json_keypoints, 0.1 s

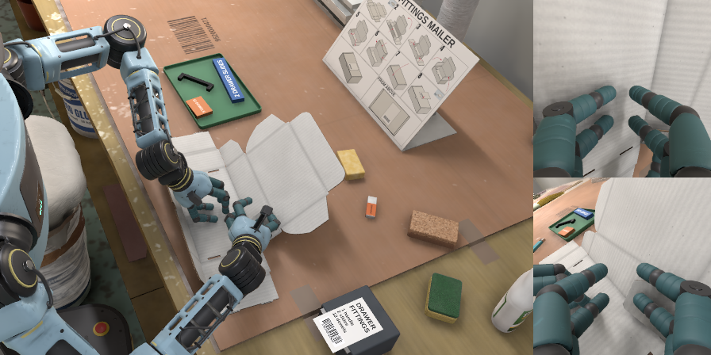R 536 -12 67, 36 85 -38, 81 -49 -33, 29, tips 18 -22 131, 19 23 131, -19 20 130, -19 -23 131. L 467 51 25, 56 -3 -83, 83 11 55, 12, tips 19 15 131, 19 -14 131, -19 -17 132, -19 15 131. Base. Camera 270 -739 1061, 24 62 -75, 96 -28 8
{"right": {"points": [492.7, -114.3, 112.6, 516.4, -0.3, 74.7, 555.7, -24.0, 58.9], "thumb": [18.3, -22.2, 131.4], "index": [18.6, 22.5, 130.7], "middle": [-18.6, 20.1, 130.5], "ring": [-18.6, -22.6, 131.3]}, "left": {"points": [399.9, 54.7, 124.4, 480.3, 53.3, 33.9, 453.6, 49.6, 16.0], "thumb": [18.6, 14.6, 131.1], "index": [18.6, -13.9, 130.6], "middle": [-18.6, -17.1, 132.0], "ring": [-18.6, 14.9, 131.0]}, "base": [0.0, 0.0, 0.000]}

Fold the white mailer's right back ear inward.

{"right": {"points": [498.0, -107.2, 104.6, 525.8, 5.5, 66.0, 564.0, -19.6, 50.3], "index": [18.6, 22.6, 130.6], "middle": [-18.6, 20.6, 130.5], "ring": [-18.6, -22.6, 131.5]}, "left": {"points": [400.1, 54.4, 112.5, 493.8, 54.8, 30.4, 438.1, 46.9, -5.9], "thumb": [18.6, 14.6, 131.2], "index": [18.6, -49.1, 133.9], "middle": [-18.6, -41.3, 134.9], "ring": [-18.6, 15.0, 131.1]}}
